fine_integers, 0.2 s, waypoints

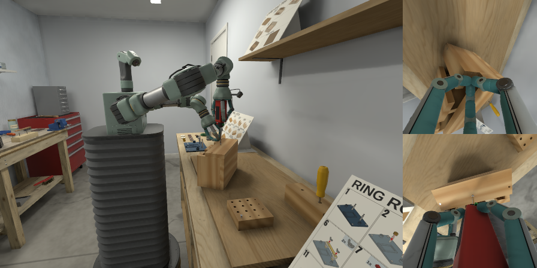R 492 -231 322, 1 0 -100, -98 -21 -1, 32, tips 0 -17 143, 28 7 143, -23 14 145. L 505 -107 184, 42 -32 -85, 87 43 26, 0, tips 0 10 141, 7 -1 140, -5 -2 142. Base. Camera 221 -1138 462, 18 96 -22, 98 -18 -1
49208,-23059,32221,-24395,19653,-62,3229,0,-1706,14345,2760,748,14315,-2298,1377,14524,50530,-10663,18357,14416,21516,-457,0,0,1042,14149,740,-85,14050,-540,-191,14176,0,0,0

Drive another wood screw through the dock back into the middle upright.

49295,-23148,31019,-24283,19823,36,1734,0,1695,11707,-1456,-822,11221,2284,-1345,10124,50620,-10685,18304,14427,21531,-449,968,0,1498,14416,1253,-440,14484,-948,-447,14508,1,15,-1
